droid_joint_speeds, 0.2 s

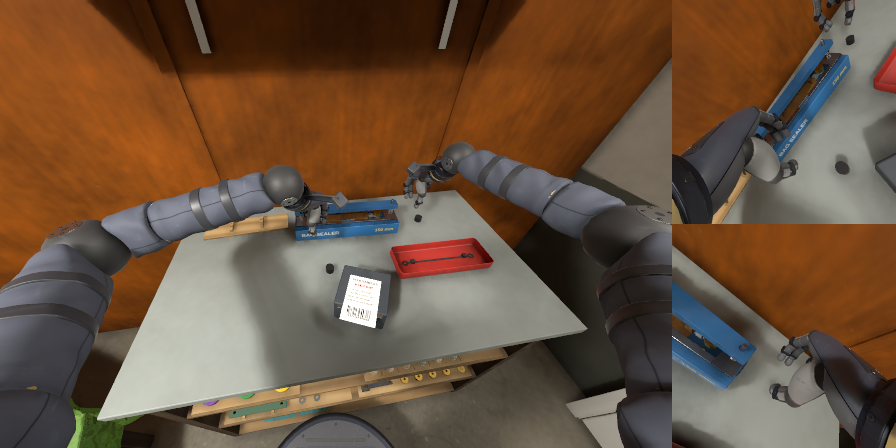R joints 88 37 -93 63 80 -50 18, 729 -254 102, -1 0 -100, 98 22 0, 38, tips 15 20 125, 24 73 125, 7 73 126, -10 40 66, -21 39 59. L joints 79 31 -78 104 52 -76 56, 574 50 128, 1 0 -100, -96 29 -1, 38, tips 15 -21 124, 24 -73 125, 6 -74 125, -10 -40 66, -21 -39 59. Torso joints 630. Base. Head 0 43. Camera 133 0 547, 73 0 -68, 0 -100 0

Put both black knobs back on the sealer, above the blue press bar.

[-0.23, 0.03, 0.13, -0.37, 0.29, 0.18, -0.70, 0.61, 0.000, 0.000, 0.000, 0.000, 0.000, 0.000, 0.000, 0.000, 0.000, 0.000, 0.000, 0.000, 0.000, 0.000, 0.000, -0.19, 0.03, -0.19, 0.38, -0.11, 0.27, -0.10, 0.60, 0.000, 0.000, 0.000, 0.000, 0.000, 0.000, 0.000, 0.000, 0.000, 0.000, 0.000, 0.000, 0.000, 0.000, 0.000, 0.000, 0.000, 0.000, 0.00, 0.00, 0.00]
